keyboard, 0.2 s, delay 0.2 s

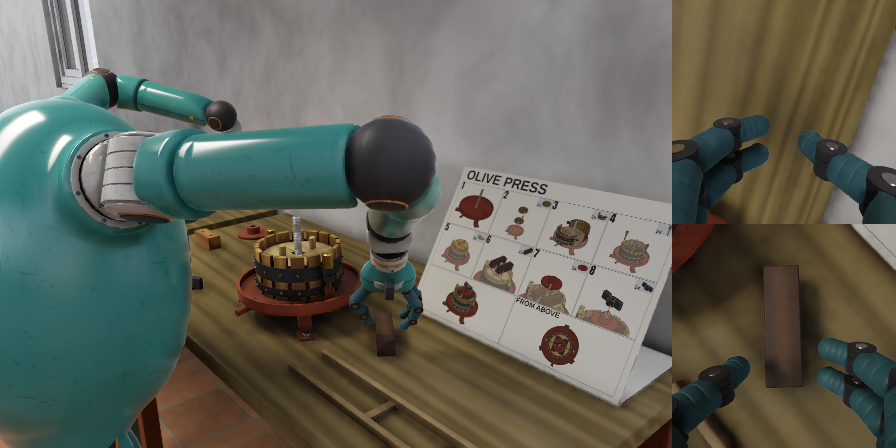R 74 470 934, 0 91 42, 100 1 -2, 47, tips 0 -33 145, 12 32 146, -12 32 147. L -205 365 1423, 29 91 29, 60 -41 69, 20, tips 0 18 146, 12 -18 146, -12 -18 147. Base. Camera 1338, -1 30 95, 100 3 0

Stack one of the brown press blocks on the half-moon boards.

R> f10 w5
